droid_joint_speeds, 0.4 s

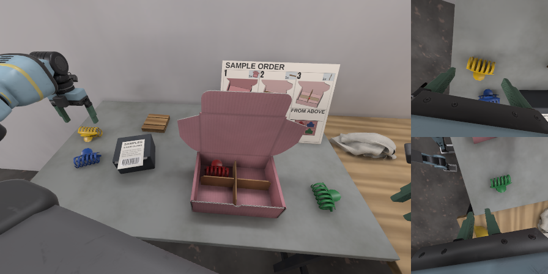R joints 112 63 -75 120 95 -102 -47, 422 -301 1018, 0 0 -100, 97 24 0, 25. L joints 104 62 -76 43 83 -96 -3, 497 653 919, -11 -3 -99, 28 -96 0, 105. Torso joints 428. Base. Head 19 46. Camera 178 26 1339, 66 22 -72, 32 -95 0

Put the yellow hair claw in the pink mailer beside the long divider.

[0.00, 0.00, 0.00, 0.00, 0.00, 0.00, 0.00, 0.77, -0.15, -0.02, -0.14, 0.00, 0.15, 0.24, 0.00, 0.05, 0.000, 0.000, 0.000, 0.000, 0.00, 0.00]
